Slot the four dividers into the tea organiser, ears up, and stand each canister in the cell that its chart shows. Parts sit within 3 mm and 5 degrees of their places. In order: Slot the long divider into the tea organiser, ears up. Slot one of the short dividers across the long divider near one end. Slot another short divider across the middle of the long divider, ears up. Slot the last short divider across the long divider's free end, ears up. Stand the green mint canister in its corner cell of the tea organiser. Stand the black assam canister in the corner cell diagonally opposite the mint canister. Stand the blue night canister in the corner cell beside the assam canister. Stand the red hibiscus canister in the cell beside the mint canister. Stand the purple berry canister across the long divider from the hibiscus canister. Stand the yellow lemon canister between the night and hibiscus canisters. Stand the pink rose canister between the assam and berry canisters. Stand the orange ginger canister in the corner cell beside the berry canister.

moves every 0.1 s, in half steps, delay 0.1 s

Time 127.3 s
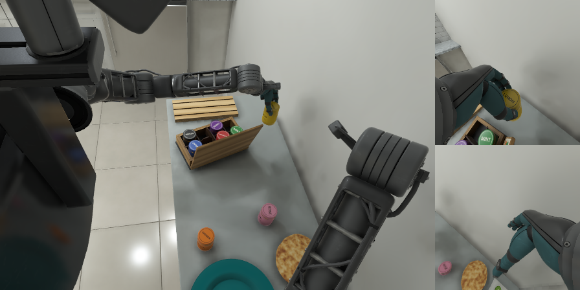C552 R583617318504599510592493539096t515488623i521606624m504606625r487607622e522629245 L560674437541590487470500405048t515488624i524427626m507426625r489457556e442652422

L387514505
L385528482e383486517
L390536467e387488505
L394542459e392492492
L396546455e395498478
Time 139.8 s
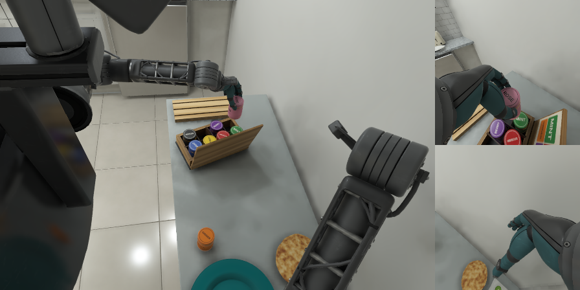C552 R583617318504599510592493539096t515488623i521606624m504606625r487607622e522629245 L525680439542590489475500403048t515485624i524423625m506423625r490457556e407645427

L387548484501490502500e395514446
L401558483501490502500e407514443
L419564481500492500500e425512445
L444556485500494500500e449508458
L470540492
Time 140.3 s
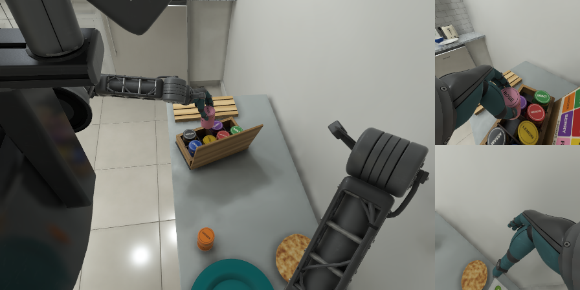C552 R583617318504599510592493539096t515488623i521606624m504606625r487607622e522629245 L503693435542590493483500402048t515485624i524423625m506423625r490457556e386648414

L488522496
hold
hold
hold
hold
hold
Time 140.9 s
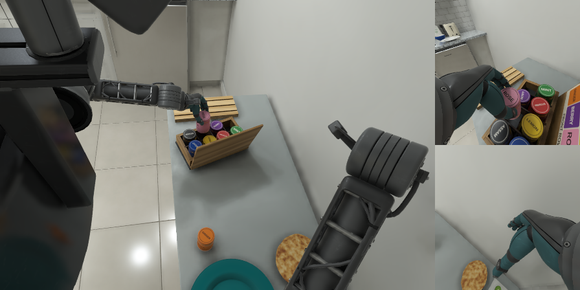C552 R583617318504599510592493539096t515488623i521606624m504606625r487607622e522629245 L501696435542590493483500401048t515485624i524423625m506423625r490457556e384648412

L503512501499500503500
L504526499
L504540499
L502548499
L499556498e506512491
L499558498
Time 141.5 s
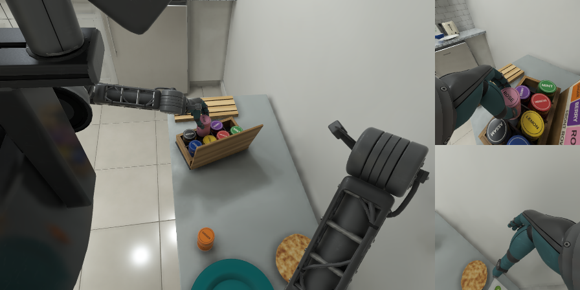C552 R583617318504599510592493539096t515488623i521606624m504606625r487607622e522629245 L502704434541591493483500401048t515485624i524423625m506423625r490457556e386651410

L500556500
L500550500
L500536500
L498524501
hold
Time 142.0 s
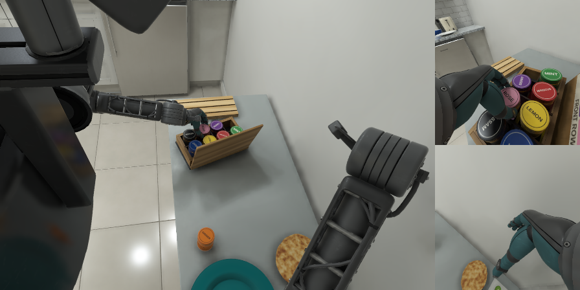C552 R583617318504599510592493539096t515488623i521606624m504606625r487607622e522629245 L502716434541591493483500401048t515485624i524423625m506423625r490457556e388654408

L500504500
L499504498
hold
hold
L500500500
hold
hold
hold
L500500500
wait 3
L500502500500502500500t500489499i500505500m500505500
L499504498500504500500t500497500i500502500m500501500
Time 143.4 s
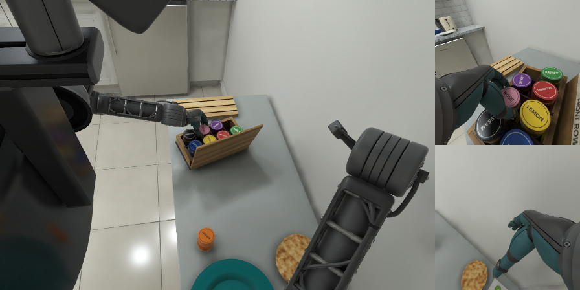C552 R583617318504599510592493539096t515488623i521606624m504606625r487607622e522629245 L502717435541591493483500402048t516486624i524423625m506423625r490457556e388655408

Lt500501500i500499500m500499500
L499504498t500503500i500497500m500497500
Lt500504500i500496500m500496500
L500500500
L501484502t500501500i500497500r500501502
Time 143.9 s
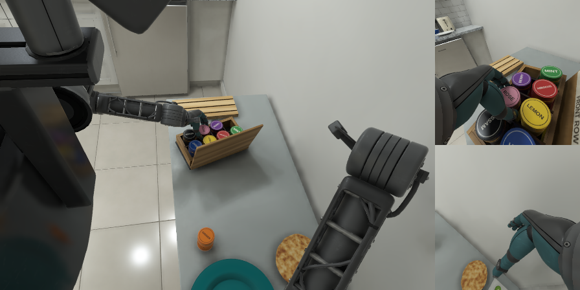C552 R583617318504599510592493539096t515488623i521606624m504606625r487607622e522629245 L502717434541591492481500402056t516490624i524419626m506419625r490457556e387654408

L504466502500502500500t499504500i500494500m500495500r500501505
L519446504500508500500m500495500r500503506
L539434507500514500500r500502506e522472546
L568430511500518500500m500498500r500501505e546472560
L591434515500520500500e569476564
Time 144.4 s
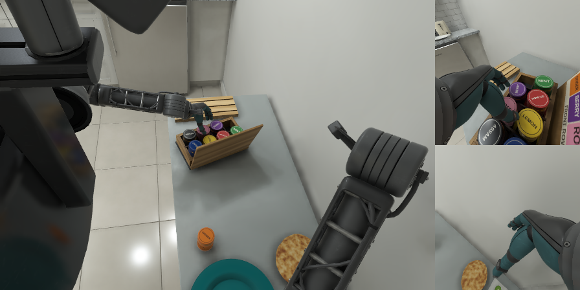C552 R583617318504599510592493539096t515488623i521606624m504606625r487607622e522629245 L509705435540591489474500404065t515493624i524413626m506413625r490460564e391649416

L603442516500522500500r500499502e584480559
L607450518500522500500e591482551
L609456520500522500500r500500501e594484542
L610460519499522498500e598488532
L613464516499522498500
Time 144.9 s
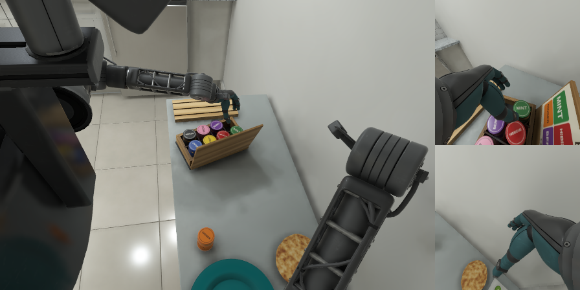C552 R583617318504599510592493539096t515488623i521606624m504606625r487607622e522629245 L535692440537591482456500410066t515494624i524413626m506413625r490460566e414645428

L614468514499524498500
L615470508500526500500
L615472498500528500500
L613472480499530498500
L605474459499530498500
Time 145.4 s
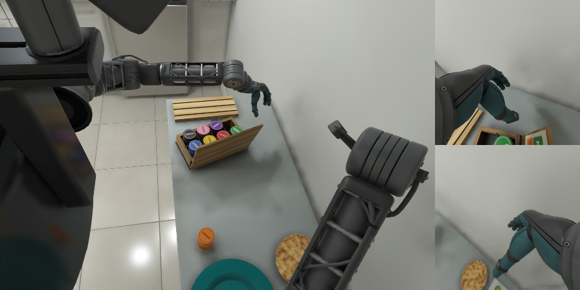C552 R583617318504599510592493539096t515488623i521606624m504606625r487607622e522629245 L563685441532591473437500422066t515494624i524413626m506413625r490460566e440646427

L587478433499530498500
L565484411500530500500
L532492395500526500500
L503500388500522500500
L479508388499518498500
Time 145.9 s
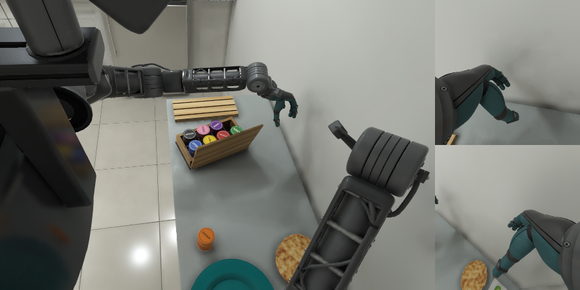C552 R583617318504599510592493539096t515488623i521606624m504606625r487607622e522629245 L576681419525591467421500439066t515494624i524413626m506413625r490460566e453649421

L464514391499516498500
L453516396500514500500e461516500
L445520399500512500500e460516501
L440522403500510500500e457516498
L436524403500508500500e457520494
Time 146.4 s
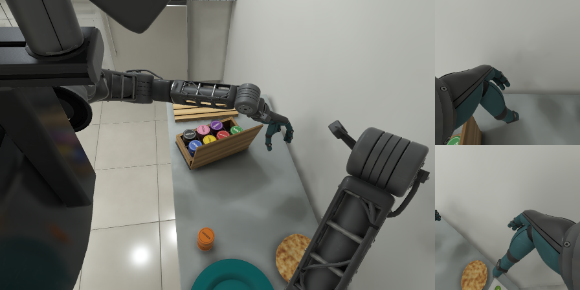C552 R583617318504599510592493539096t515488623i521606624m504606625r487607622e522629245 L566685395522591464414500448066t515494624i524413626m506413625r490460566e446653420

L434524407500508500500
L433526410500508500500
L430526410498508501500
L429526411498508501500
L428528414500506500500
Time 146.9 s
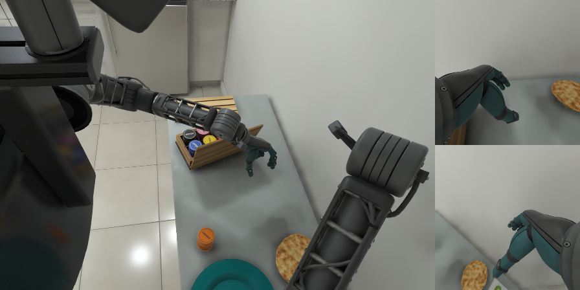C552 R583617318504599510592493539096t515488623i521606624m504606625r487607622e522629245 L547692369519591463411500455066t515494624i524413626m506413625r490460566e433659417

L426530415500506500500
L425530413500506500500
L425530416500508500500
L425530416500508500500e460520474
L425532416498506501500e459520472
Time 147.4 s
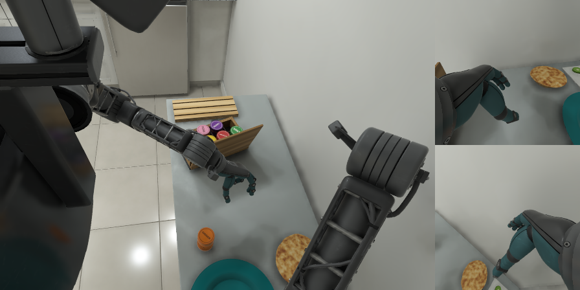C552 R583617318504599510592493539096t515488623i521606624m504606625r487607622e522629245 L530699350518591462409501459066t515494624i524413626m506413625r490460566e425664411

L425534416498506501500e458520468
L424536419500506500500e456518465
L431534428500508500500e458516468
L442532440500508500500e466512472
L463526460
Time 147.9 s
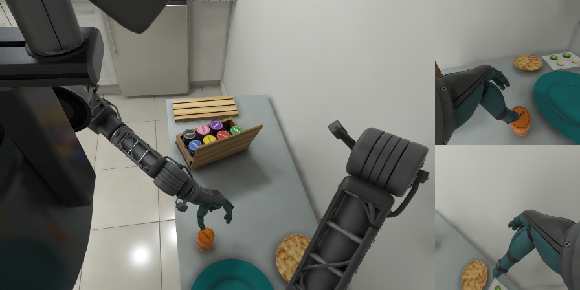C552 R583617318504599510592493539096t515488623i521606624m504606625r487607622e522629245 L511708329515591460406500465066t515494624i524413626m506413625r490460566e413669402

L480518478
L493510493
hold
hold
hold
hold
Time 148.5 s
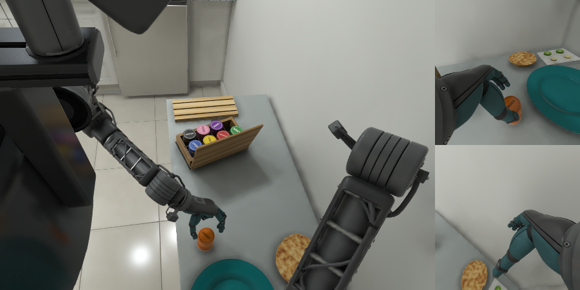C552 R583617318504599510592493539096t515488623i521606624m504606625r487607622e522629245 L508710326515591460406500466066t515494624i524413626m506413625r490460566e411670400

hold
L499510498
L495520496
L495532496
L496534498t500495500i500504500m500505500
L497534499
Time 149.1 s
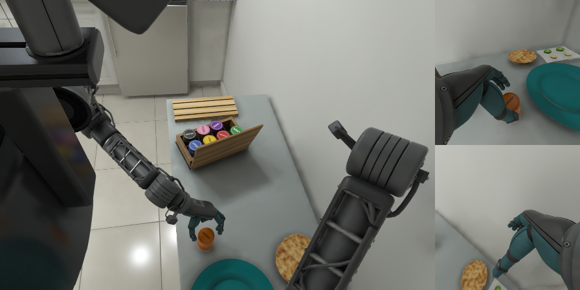C552 R583617318504599510592493539096t515488623i521606624m504606625r487607622e522629245 L508716326515591460406500466064t515493624i524414626m506414625r490460566e410670399

L498528501i500504500m500505500
L500518500t500496500i500505500m500505500
Lt500496500i500505500m500505500
Lt500496500i500505500m500505500
Lt500501500i500505500m500501500
